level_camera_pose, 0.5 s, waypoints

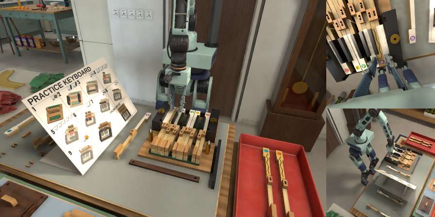R 62 493 798, 0 100 0, -95 0 31, 29. Base. Camera 579, 0 54 84, 100 0 0
R516623449500600500405500531029 B500500500

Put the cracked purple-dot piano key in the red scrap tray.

R516627449500600500405500531029
